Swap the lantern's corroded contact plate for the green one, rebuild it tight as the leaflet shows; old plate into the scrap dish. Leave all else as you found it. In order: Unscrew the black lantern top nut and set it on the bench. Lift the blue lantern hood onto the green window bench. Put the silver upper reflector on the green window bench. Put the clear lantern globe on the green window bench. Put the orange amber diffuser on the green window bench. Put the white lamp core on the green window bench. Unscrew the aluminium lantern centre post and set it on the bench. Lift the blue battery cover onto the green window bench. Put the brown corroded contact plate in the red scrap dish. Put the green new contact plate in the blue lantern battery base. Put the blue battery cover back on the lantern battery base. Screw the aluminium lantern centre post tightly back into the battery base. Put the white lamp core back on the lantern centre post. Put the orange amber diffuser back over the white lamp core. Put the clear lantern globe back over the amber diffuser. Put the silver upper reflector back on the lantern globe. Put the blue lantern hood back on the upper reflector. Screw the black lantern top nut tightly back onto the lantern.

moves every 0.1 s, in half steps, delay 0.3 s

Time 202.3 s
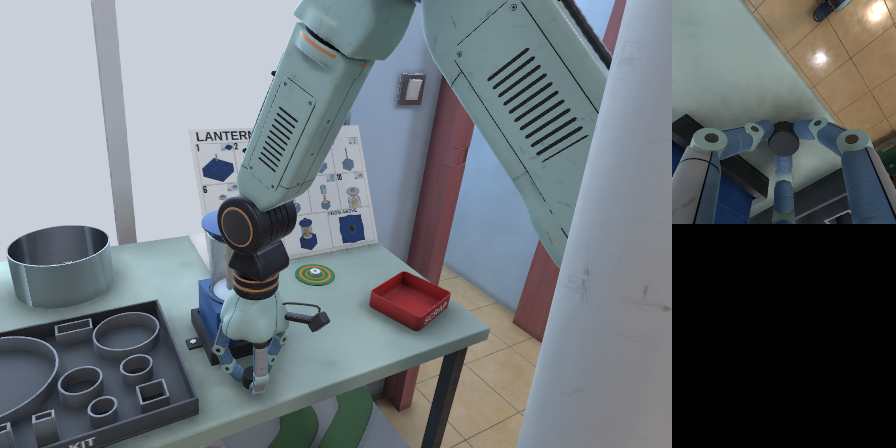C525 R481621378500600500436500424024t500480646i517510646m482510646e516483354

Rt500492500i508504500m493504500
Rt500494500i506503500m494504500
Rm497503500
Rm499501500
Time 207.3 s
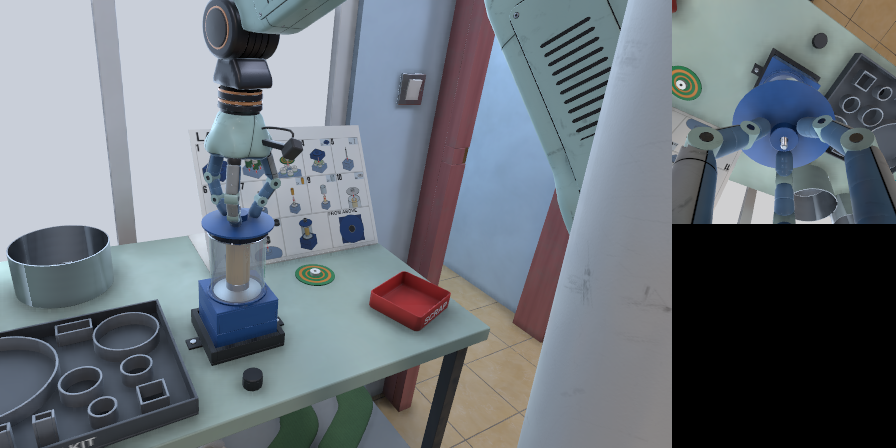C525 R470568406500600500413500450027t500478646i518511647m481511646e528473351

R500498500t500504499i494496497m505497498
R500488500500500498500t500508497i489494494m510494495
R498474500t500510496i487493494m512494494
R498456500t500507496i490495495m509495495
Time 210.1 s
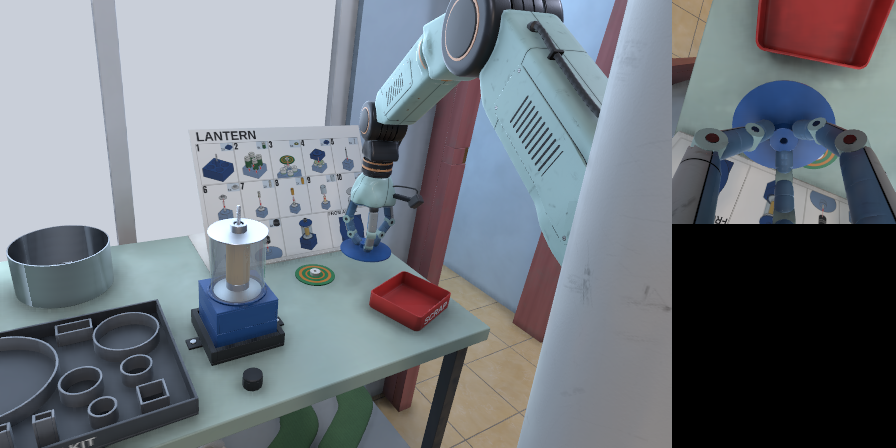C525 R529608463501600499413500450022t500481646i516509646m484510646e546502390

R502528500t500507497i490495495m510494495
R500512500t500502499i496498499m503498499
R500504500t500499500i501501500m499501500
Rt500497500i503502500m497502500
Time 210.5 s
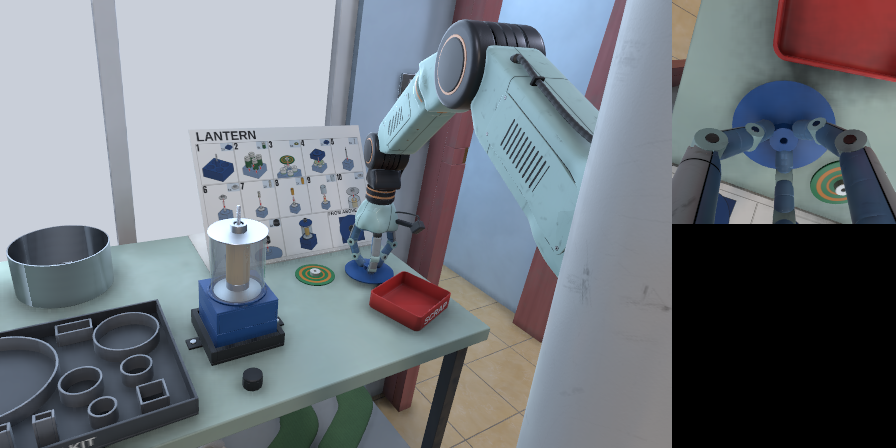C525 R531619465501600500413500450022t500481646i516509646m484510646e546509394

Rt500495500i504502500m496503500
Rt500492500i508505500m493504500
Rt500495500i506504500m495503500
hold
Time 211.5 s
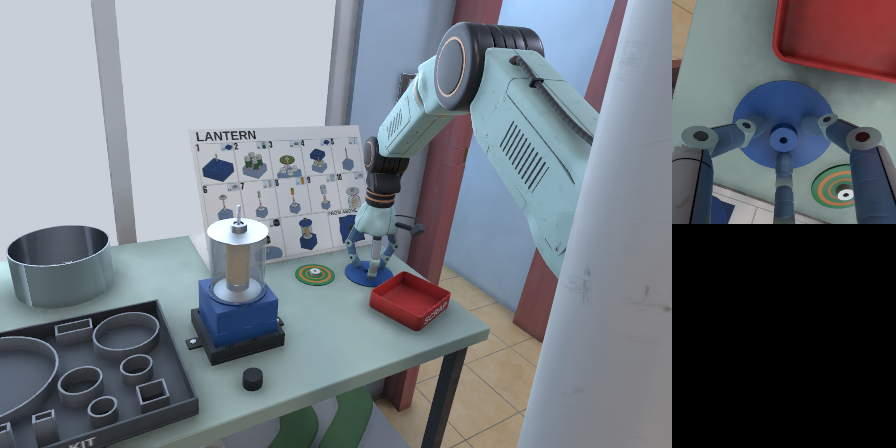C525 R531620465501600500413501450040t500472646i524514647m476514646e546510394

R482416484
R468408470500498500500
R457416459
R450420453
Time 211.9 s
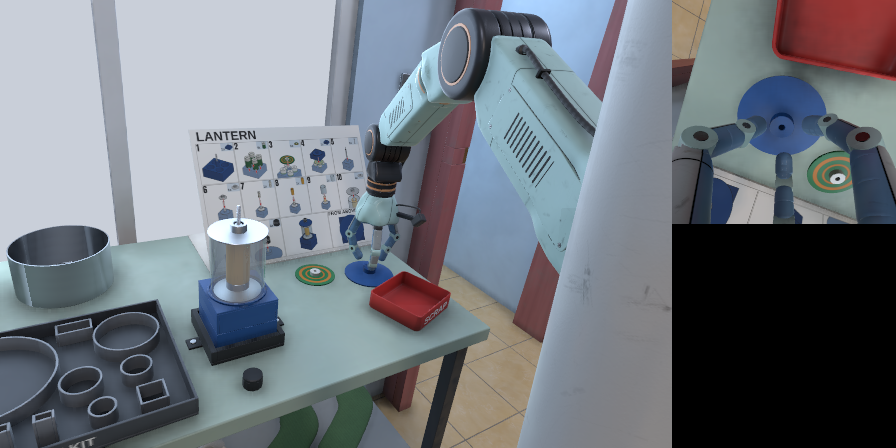C525 R529609464501600500413501450040t500472646i524514647m476514646e546501389

R446424448
R443428444
R439430443
R437436441
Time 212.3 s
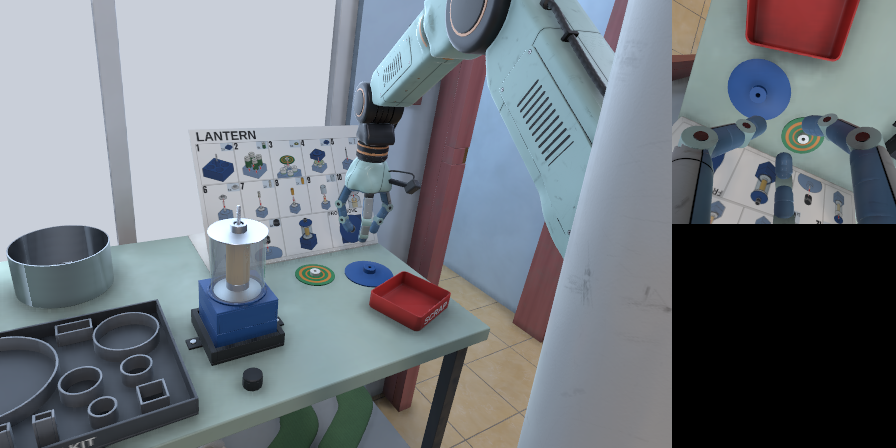C525 R518588453501600501414501450040t500472646i524514647m476514646e543488379

R436438439
R436440439
R434442437
R432448435
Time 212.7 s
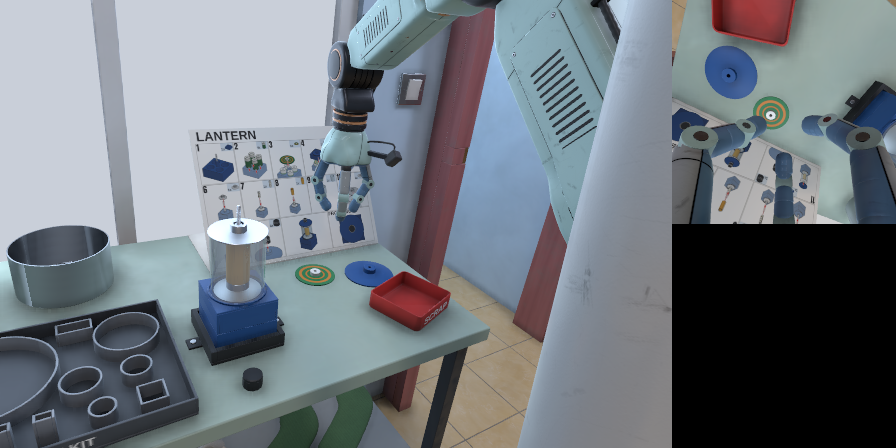C525 R506575441501600501414501450040t500472646i524514647m476514646e539478367

R430452436
R430456434
R427458430
R427472430
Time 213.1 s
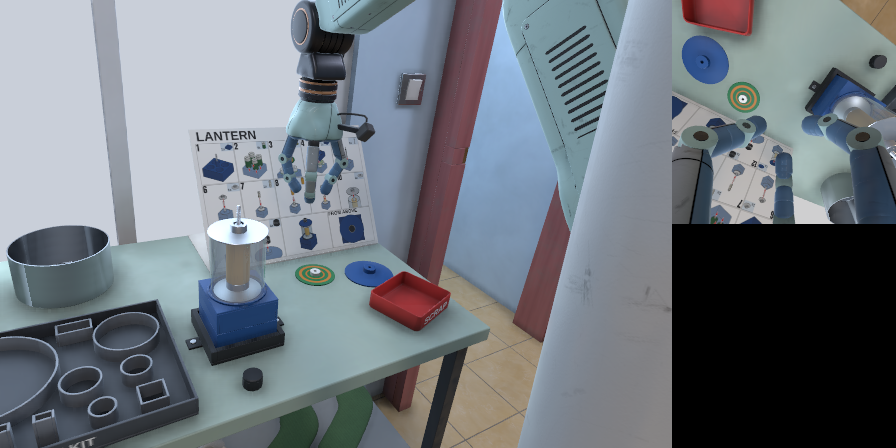C525 R492563427501600501414501450040t500472646i524514647m476514646e536473357

R430486432
R448518450
R466546470
R484564486
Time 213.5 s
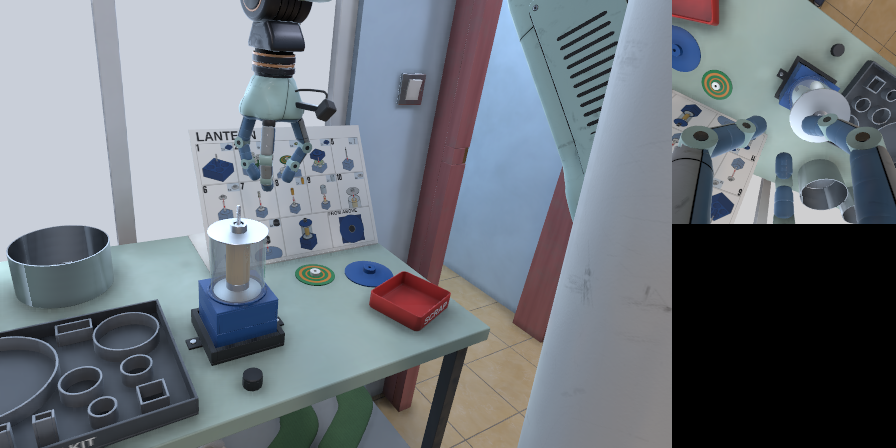C525 R476556412501600501414501450040t500472646i524514647m476514646e532471350

R498568496t500504500i496497500m504498500
R502552500
R502530500t500504500i496497500
R502514500t500504500i495497500m504498500
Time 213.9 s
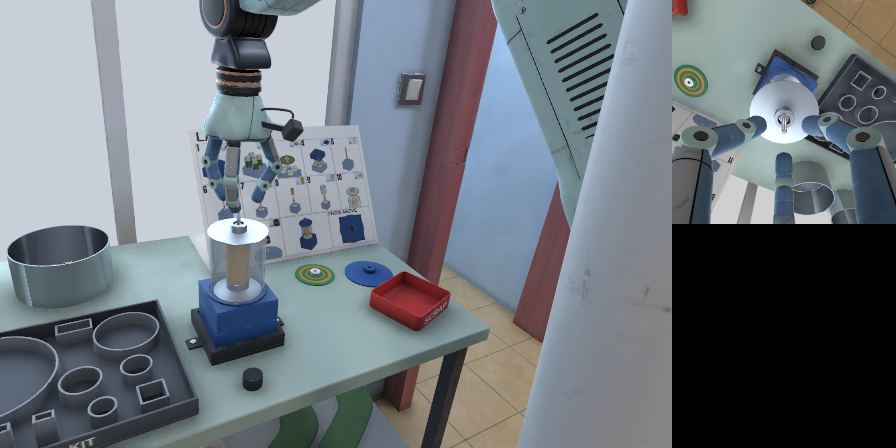C525 R470566406501600500414501450040t500472646i524514647m476514646e528473351

R500504500t500504500i495497500m504498500
Rt500504501i495497500
Rt500504500i495497499m504498500
Rt500505500i495497500m504498500
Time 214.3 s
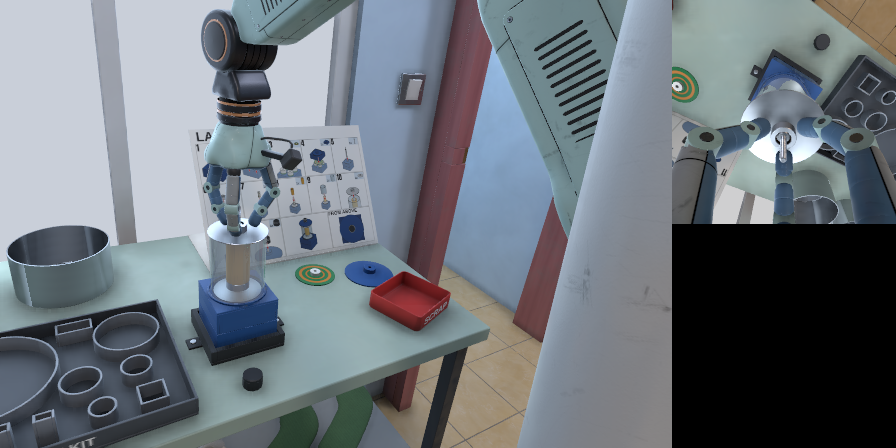C525 R470572406501600500414501450028t500478646i519511647m480511646e527474352

Rt500502499i497498499m502499499
Rt500506497i492495496m507496496
R500488500t500510495i487493492m512493493
R500472500t500511495i486492492m514492493
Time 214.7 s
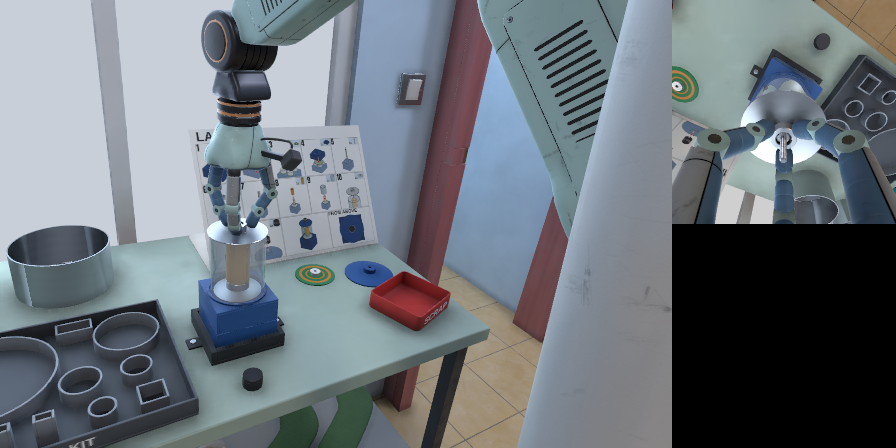C525 R470572406500600500414500450022t500481647i515509648m483510647e527474352

R500446500m513492493
R502428502
R511428511i487494493
R527446521
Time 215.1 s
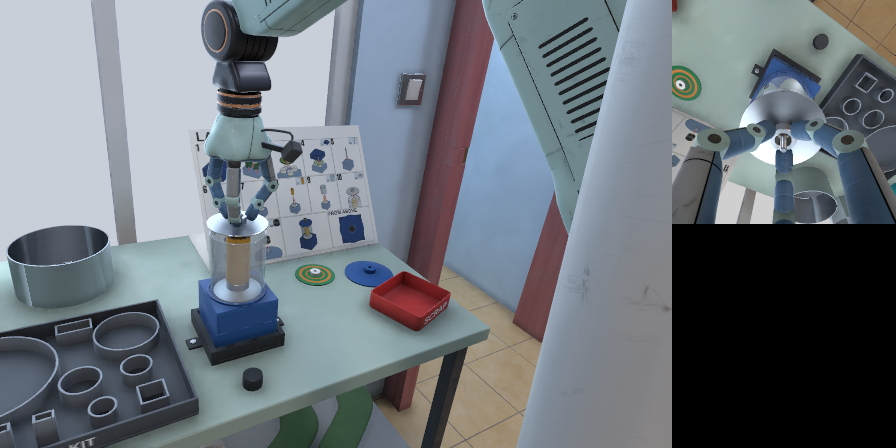C525 R470565406500600500414500450019t500482646i514507646m484510646e529472351

R549482539
R566524551
R569554552
R562570547500500500500
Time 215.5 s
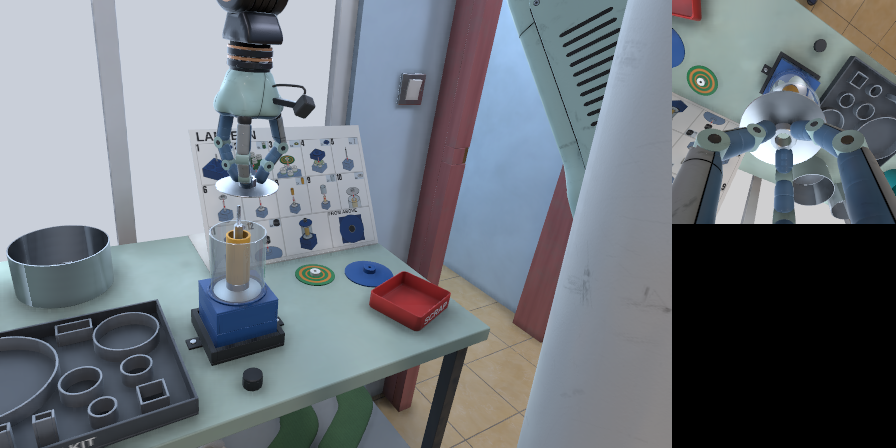C525 R476555411500600500414500450019t500482646i514508646m484510646e533470350

R555582542
R551588538
R544590531
R539596528
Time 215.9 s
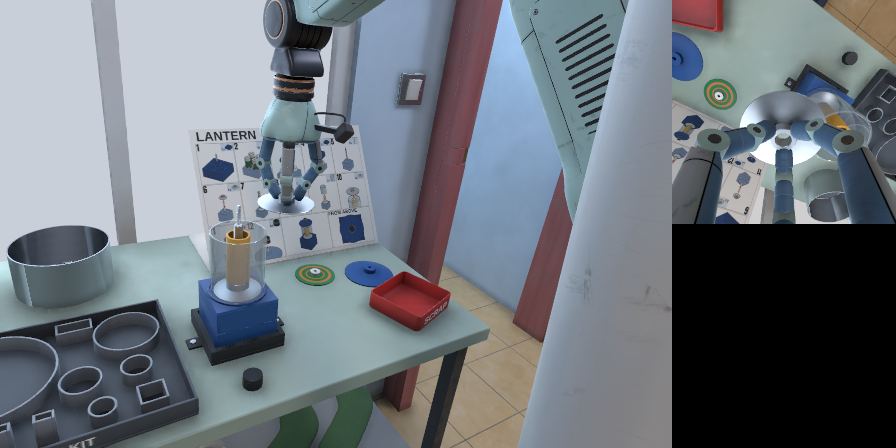C525 R491572422500600499414500449019t500482646i514508646m483510646e536473357

R531598523
R526604519
R520606514
R515602510
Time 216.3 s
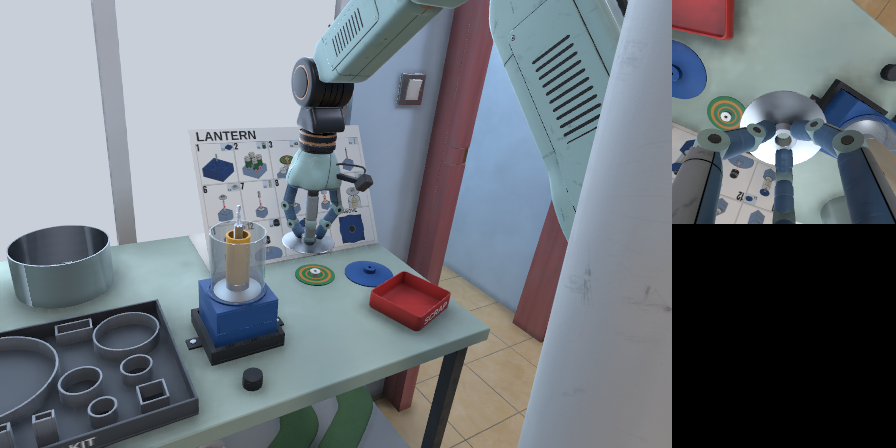C525 R498590428500600499414500450019t500482646i514508646m483510646e535479366

R509592505
R504576502
R502550500
R500528500t500507497i490496495m510494495
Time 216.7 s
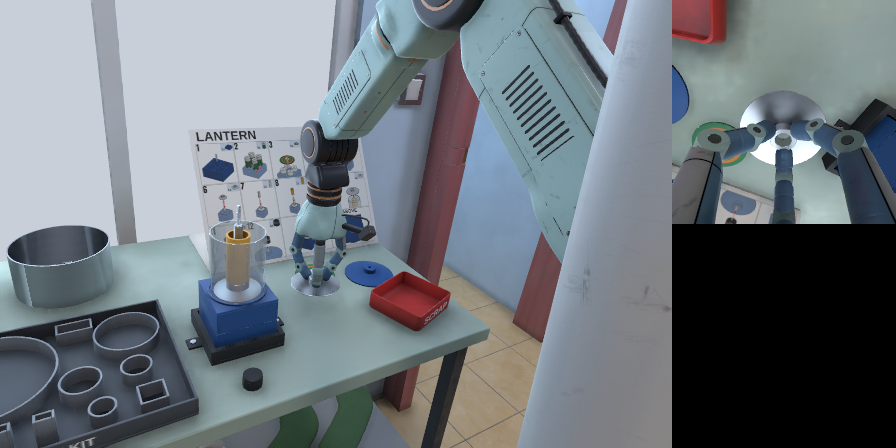C525 R502615430500600499414500450019t500482646i514508646m483510646e532490376

R500512500t500503499i496499499m503498499
R500504500t500499500i501500500m499501500
Rt500497500i503501500m497502500
Rt500495500i504502500m496502500
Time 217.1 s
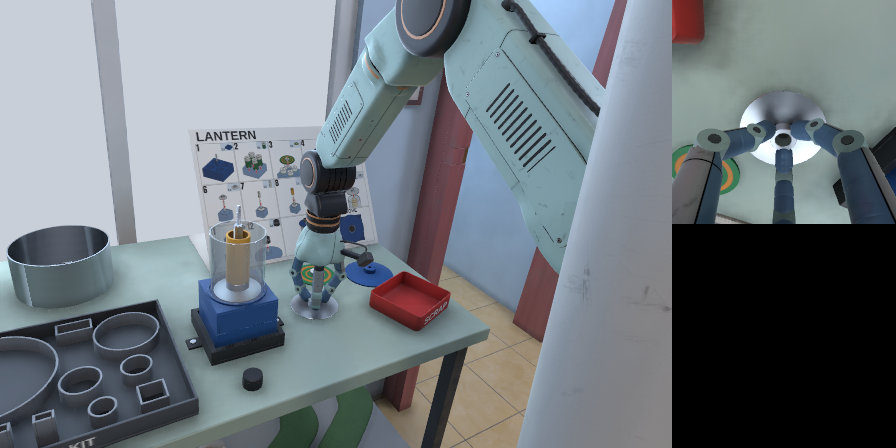C525 R502620430500600500414500450021t500482646i515508647m483510646e530494379

Rt500490500i510506500m492504500
Rt500493500i508505500m495503500
hold
hold
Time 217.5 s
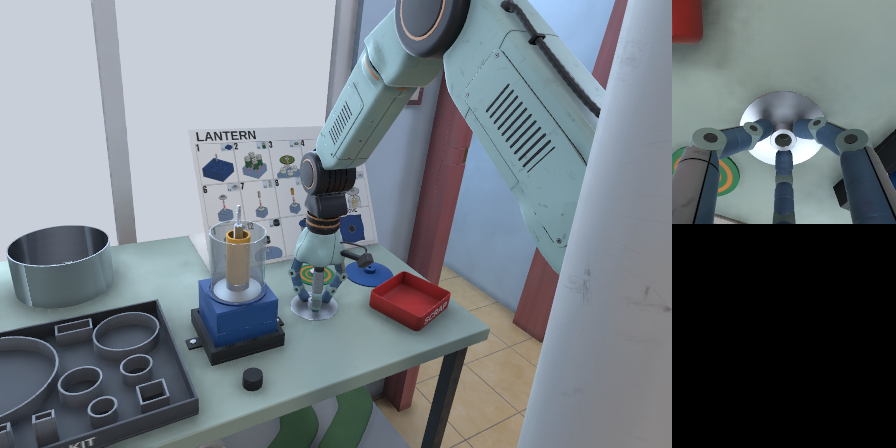C525 R502621430500600500414500450031t500476646i519510647m479512646e530494379

hold
R500482500t500494500i505504500m495503500
R500462500t500482500i515509500m484509500
R500438500t500471500i525515500m475514500
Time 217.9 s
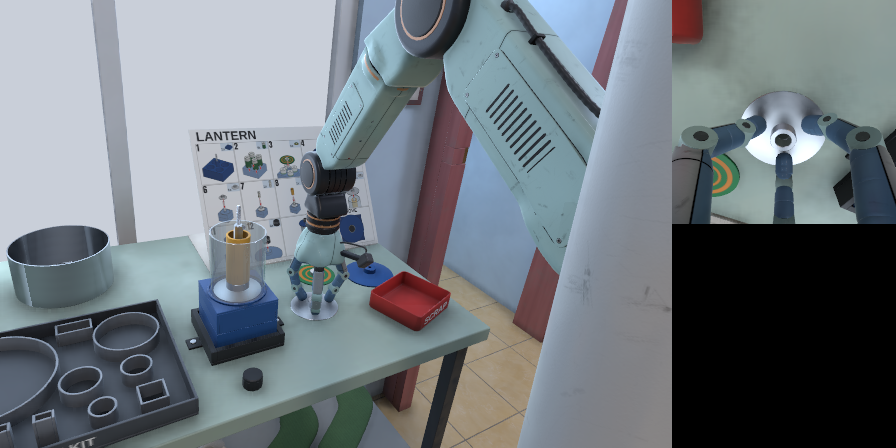C525 R502620430500600500414500450040t500472646i525514647m476514646e530494379

R500422500m479512500
R498412498
R496406496
R489402493
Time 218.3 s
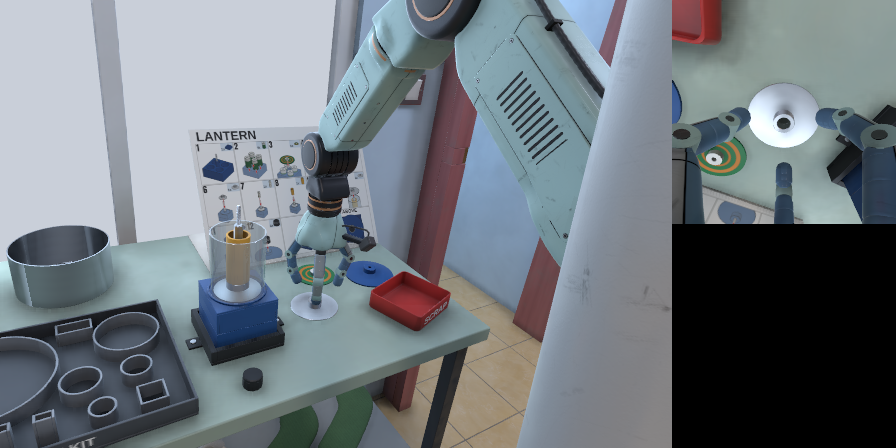C525 R502608430500600500414500450089t500447647i545526647m455526647e533487374

R485400490
R478398486
R474400481
R469404477
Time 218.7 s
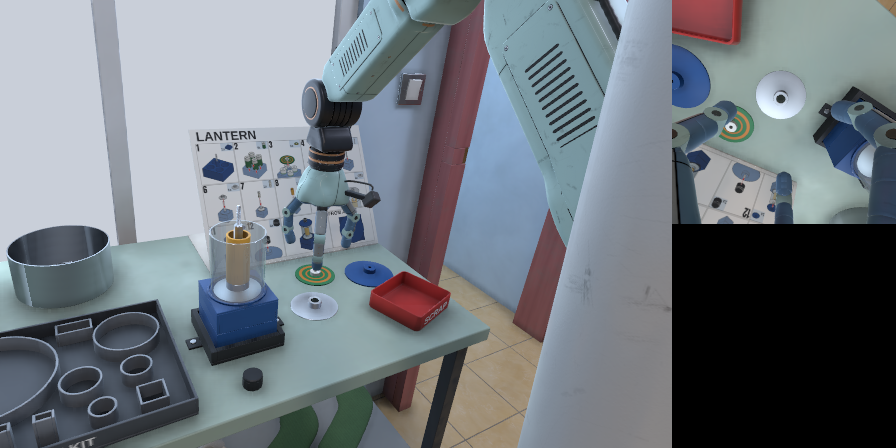C525 R499583428500600500414500450099t500442646i550529647m450529646e537478365

R465404476
R458406471
R456412469
R452418465
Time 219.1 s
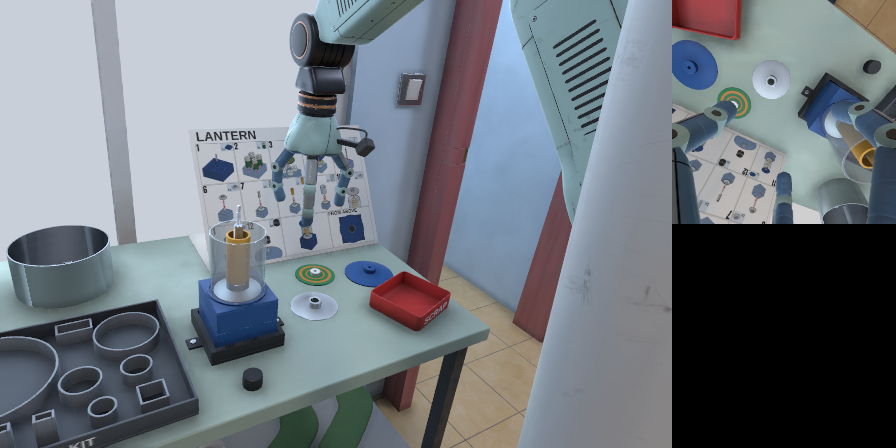C525 R492562423500600501414500450099t500442646i550529647m450529646e538471356

R445424460
R440446455
R436472453
R445516460
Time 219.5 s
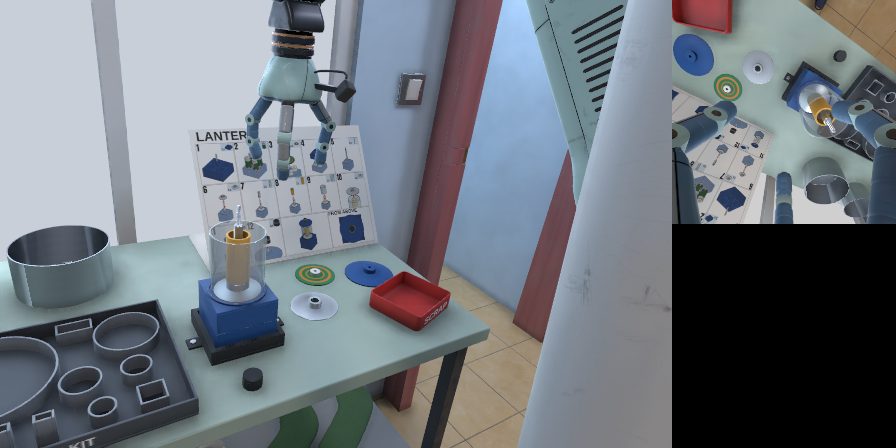C525 R483546416500600501414501450099t500442646i550529647m450529646e537469350

R460560470
R478584482
R489592491
R498590496
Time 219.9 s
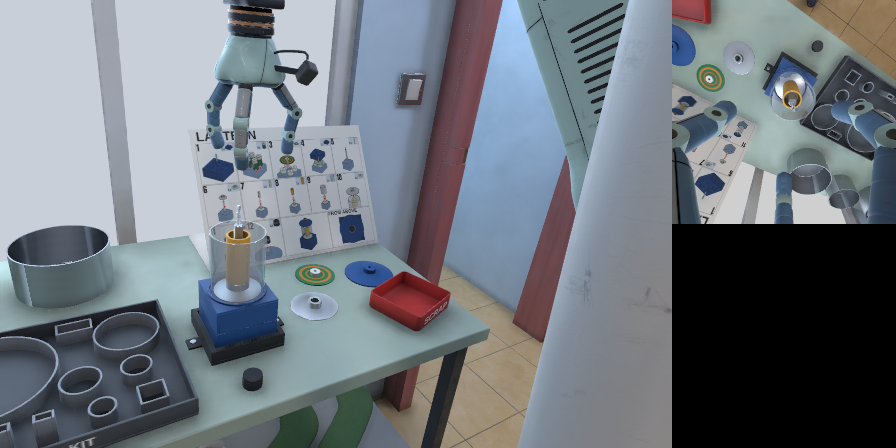C525 R471548407501600500414501450099t500442646i550529647m450529646e532470348

R500582500
R500576500
R500566500t500507500i496497500m505497500
R502548500
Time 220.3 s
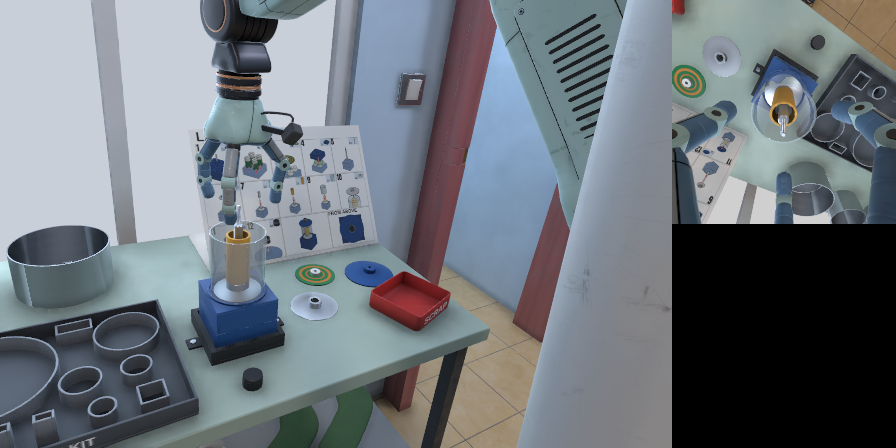C525 R470570406500600500414500450099t500442646i550529647m450529646e528473351

R502530500i496497500
R500514500t500501500i496498500m505497500
Rt500502500i496498500m505497500
Rt500504500i496498500
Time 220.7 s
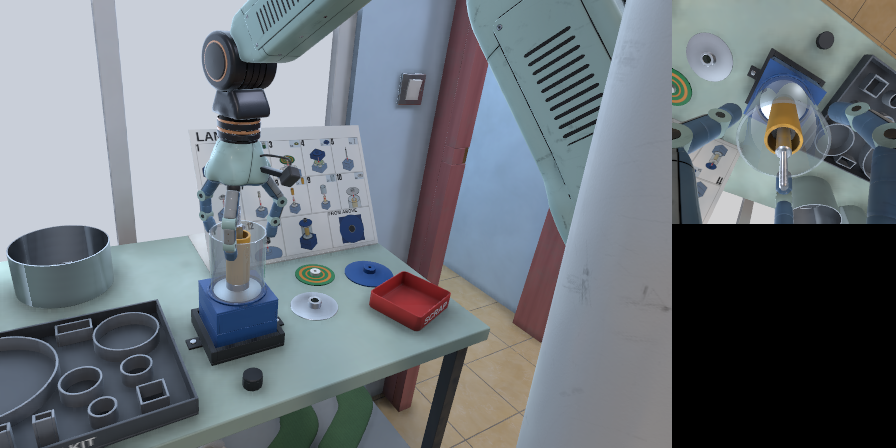C525 R470579406500600500414500450089t500449646i547527647m454526646e526476354

Ri496498500m504498500
Rt500501500i499500500m501500500
Rt500504500i494497500m506496500
R500498500t500508500i489494499m511493499
R500488500t500511499i486492498m514491498
R500472500
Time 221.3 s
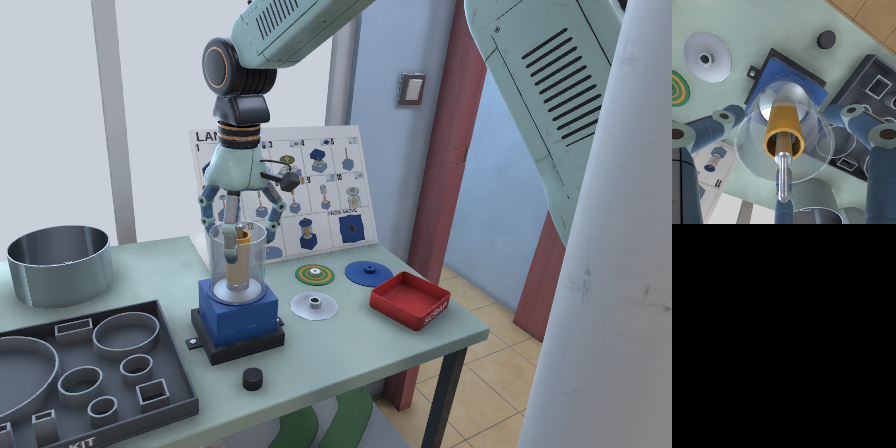C525 R470580406500600500414500450083t500450647i543525647m458525647e525476354

R500448500i487492498
R500428500
R500418500
R500414500
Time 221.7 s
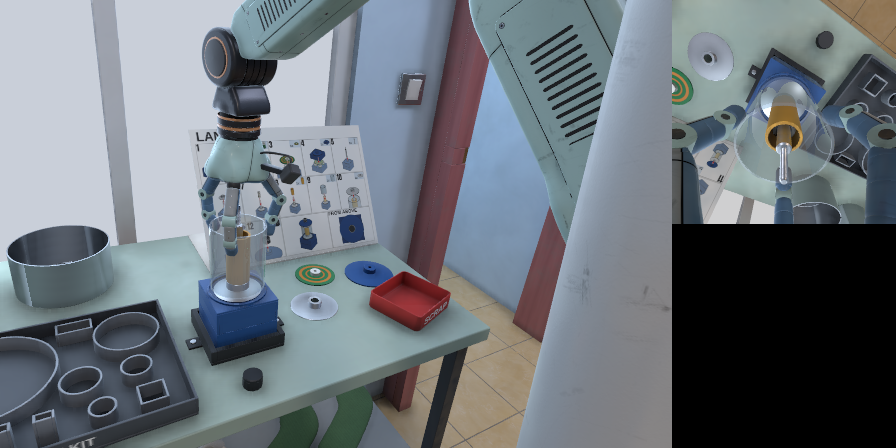C525 R470573406500600500414500450081t500451647i542524647m459524647e527474353

R500412500
R500414500
R498412502
R501416506
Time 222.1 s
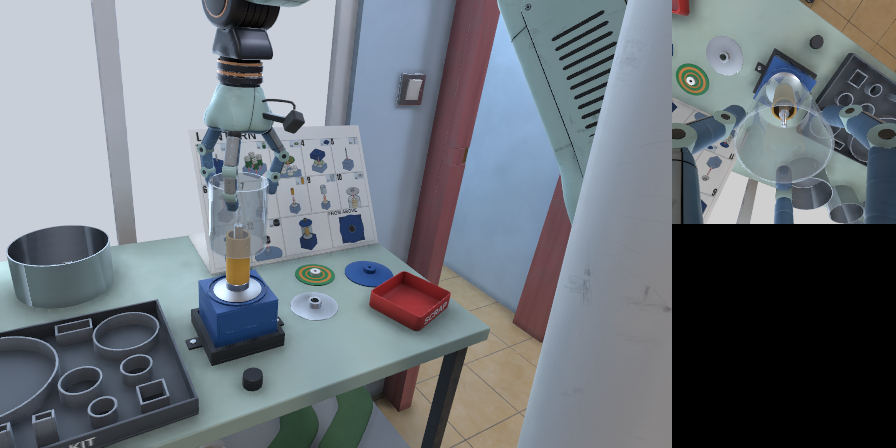C525 R470552406500600500414500450081t500451647i542524647m459524647e531470349

R505436524
R511460545
R518502568
R520538580
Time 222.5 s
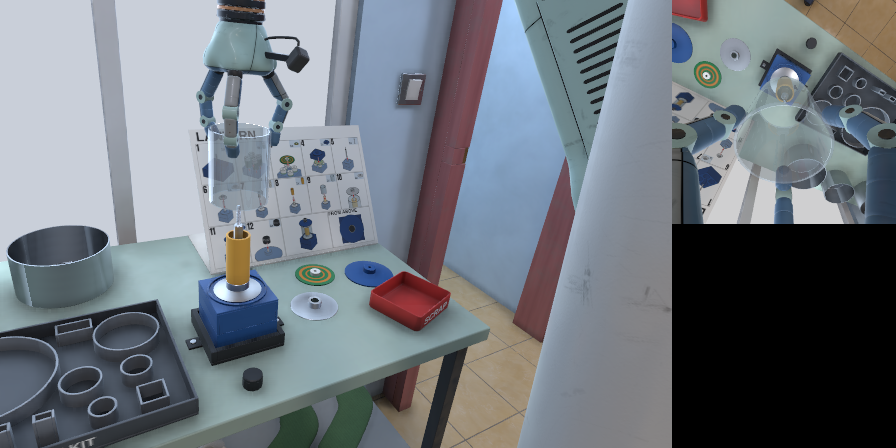C525 R470537408500600500414500450081t500451647i542524647m459524647e532470348

R521562580
R521574572
R517580560
R514588553
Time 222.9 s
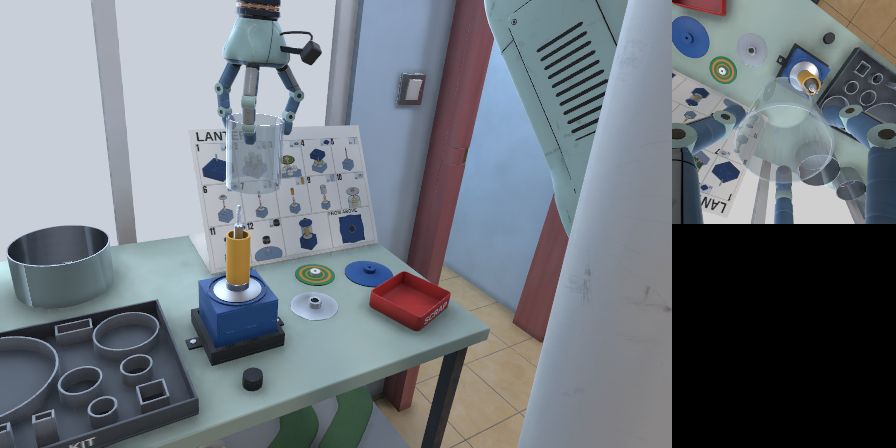C525 R474543424500600499414500450081t500451647i542524647m459524647e530476358

R512594547
R511596543
R510598533
R507600525
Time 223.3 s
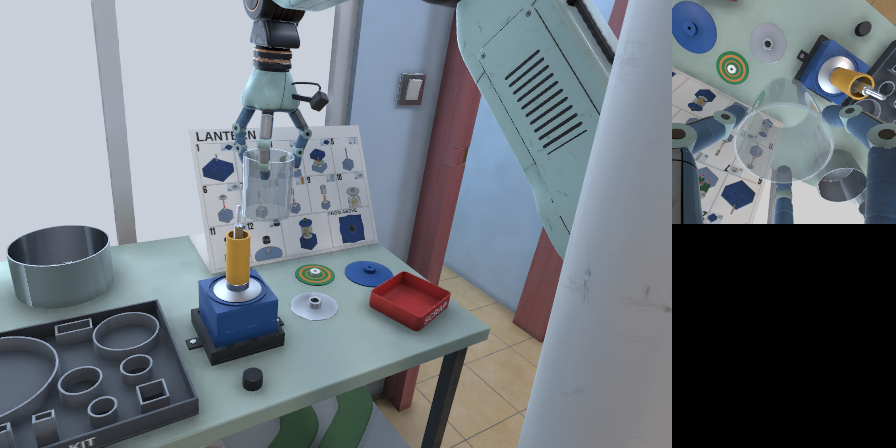C525 R478562437500600499414500450081t500451647i542524647m459524647e527485368

R504600518
R503600512
R503590506
R502570502
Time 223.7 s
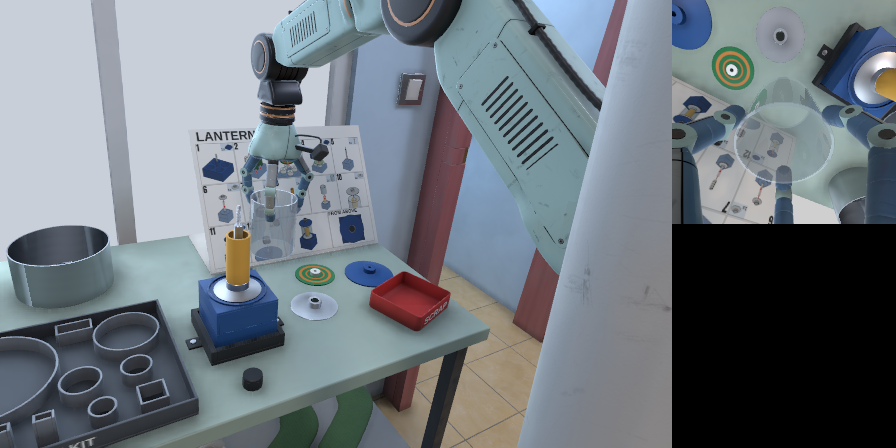C525 R479584443500600499414500450081t500451647i542524647m459524647e525494375

R500546498
R500528498t500508499i491494499m510495499
R500514500t500503500i497498500m504498500
R500504500500502500500t500499500i501501500m499500500
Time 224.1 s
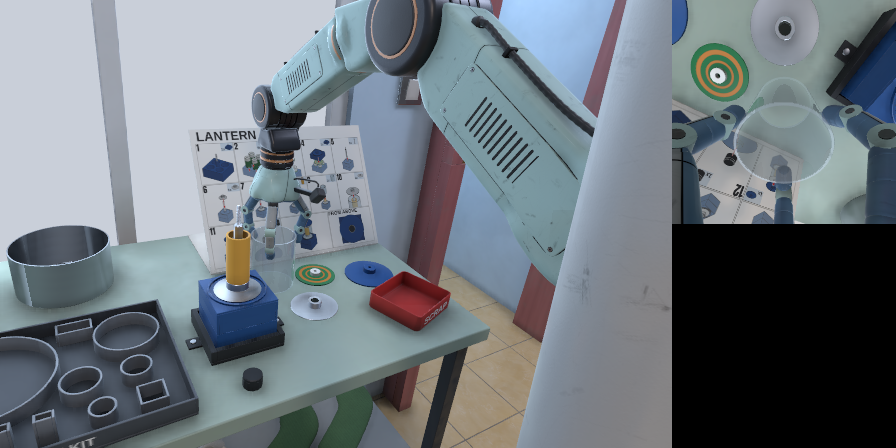C525 R479600444500600500414500450081t500451647i542524647m459524647e523500379

Rt500496500i502501500m497501500
Rt500495500i504502500m495502500
Rt500491500i508504500m491505500
Rt500494500i506504500m493504500
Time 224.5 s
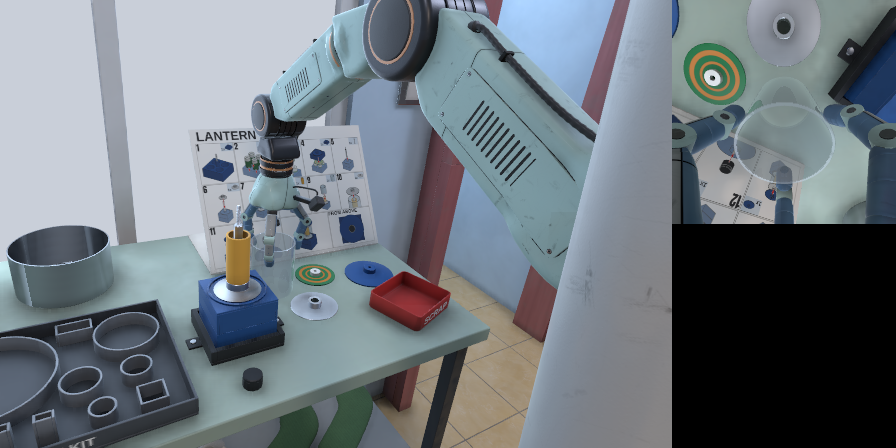C525 R479602444500600500413500450085t500449647i544525647m457525647e522501379

Ri504502500
Ri501501500m499501500
hold
hold
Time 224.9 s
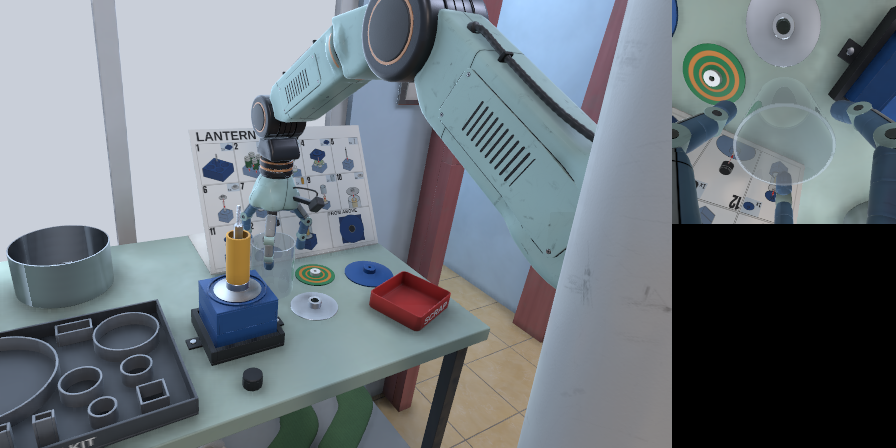C525 R479602444500600500413500450100t500442647i550529647m450529647e522501379

hold
R500482500
R500462500t500506500i495497500m504497500
R500438498t500513500i490494500m510494500
R499420494i490494500
R494406481i490494500m510495500
R490406465t500509500i490494500m510494500
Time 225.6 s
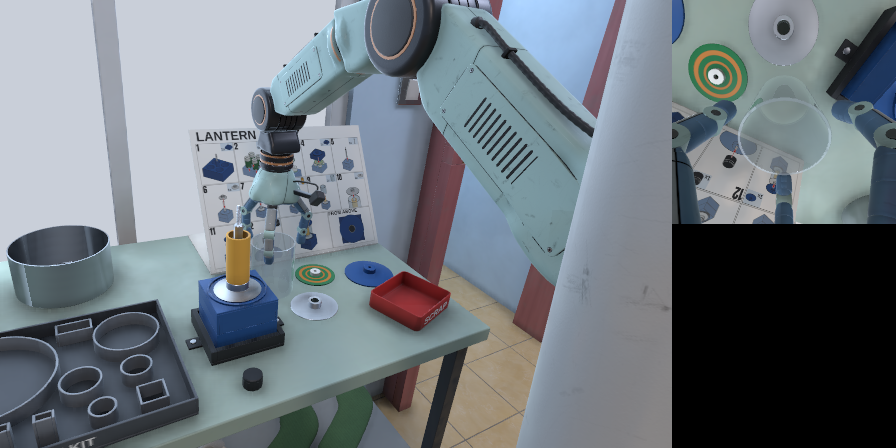C525 R479596443500600500413500450096t500445647i548528647m451528647e524497377

R489410455500500500500t500511500i490494500m511494500
R486412449t500501499i498499499m502499499
R485416441t500505499i493496498m507496498
R482420434t500502499i498499499m502499499
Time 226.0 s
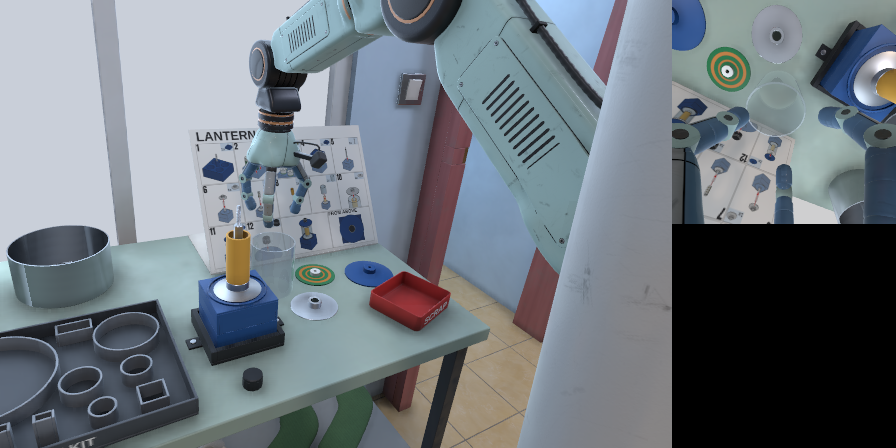C525 R478576438500600500413500450068t500458647i536521647m464521647e526487369

R481428426t500507499i493496499m507496499
R481440424t500508498i491495498m509495498
R479464424t500500501i500500501m500500501
R480494430t500502500i497498500m503498500
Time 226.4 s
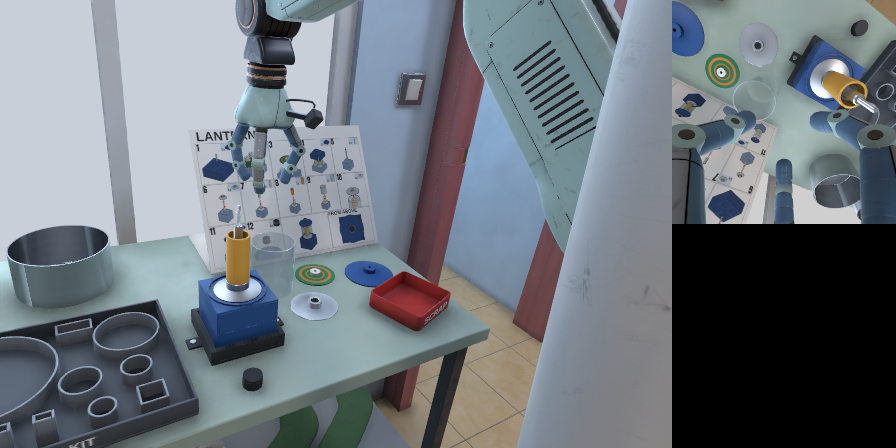C525 R475558424500600501413500450055t500463646i530517646m469518646e530476357

R486534449t500498502i504503502m496502502
R493568473
R497580490i503502501
R500578498
